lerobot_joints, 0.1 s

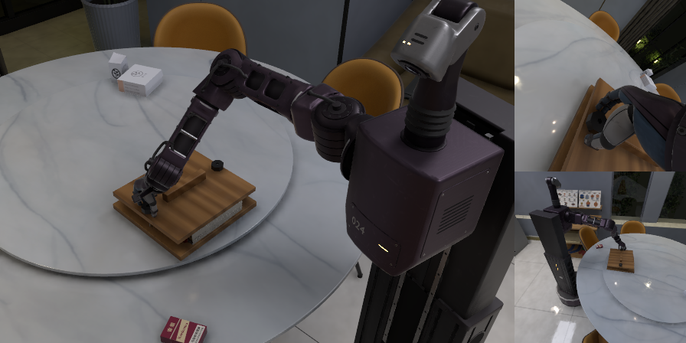R joints 75 87 -120 94 39 -57 123, 311 -564 90, 0 0 -100, 11 -99 0, 44, tips 12 11 105, 20 68 106, 6 68 105, -8 34 55, -18 33 49. Torso joints 755. Base. Camera 625 413 1020, -43 -65 -63, -84 54 2
{"j1.pos": 74.7, "j2.pos": 87.1, "j3.pos": -120.4, "j4.pos": 94.4, "j5.pos": 38.5, "j6.pos": -57.5, "j7.pos": 123.3, "grip.pos": 55, "thumb_x.pos": 12.5, "thumb_y.pos": 10.9, "thumb_z.pos": 104.6, "index_x.pos": 19.8, "index_y.pos": 68.1, "index_z.pos": 105.5, "middle_x.pos": 5.7, "middle_y.pos": 67.8, "middle_z.pos": 105.5, "ring_x.pos": -8.0, "ring_y.pos": 33.8, "ring_z.pos": 54.8, "little_x.pos": -17.7, "little_y.pos": 32.7, "little_z.pos": 49.0, "t1.pos": 754.9, "forward.pos": 0.0, "left.pos": 0.0, "turn_left.pos": 0.0}

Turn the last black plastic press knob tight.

{"j1.pos": 71.7, "j2.pos": 93.4, "j3.pos": -120.4, "j4.pos": 95.1, "j5.pos": 25.6, "j6.pos": -36.1, "j7.pos": 107.1, "grip.pos": 55, "thumb_x.pos": 12.2, "thumb_y.pos": 11.2, "thumb_z.pos": 104.6, "index_x.pos": 19.8, "index_y.pos": 67.9, "index_z.pos": 105.5, "middle_x.pos": 5.7, "middle_y.pos": 67.6, "middle_z.pos": 105.4, "ring_x.pos": -8.0, "ring_y.pos": 33.9, "ring_z.pos": 54.9, "little_x.pos": -17.5, "little_y.pos": 32.8, "little_z.pos": 49.1, "t1.pos": 754.9, "forward.pos": -0.2, "left.pos": 0.1, "turn_left.pos": 0.0}
